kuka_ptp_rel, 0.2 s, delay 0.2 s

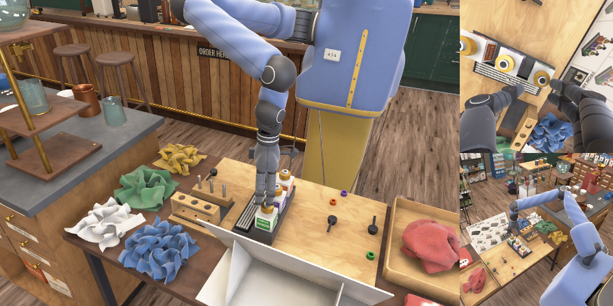R joints 108 25 -112 98 -73 13 140, 800 -76 174, 3 0 -100, 93 38 3, 45, tips 0 -34 177, 15 34 178, -15 33 178. Torso joints 644. Base. Camera 1486 166 803, -74 -38 -56, -45 89 -1

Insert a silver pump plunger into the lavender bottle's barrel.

PTP_REL {A1 0.33, A2 4.33, A3 -1.63, A4 2.93, A5 0.48, A6 -1.28, A7 -3.56}
GRIP(30.8)
SET_thumb({thumb_x 0.0, thumb_y -1.3, thumb_z 0.0})
SET_index({index_x 0.0, index_y 2.1, index_z 0.5})
SET_middle({middle_x 0.0, middle_y 0.7, middle_z 0.0})
SET_torso({t1 1.2})
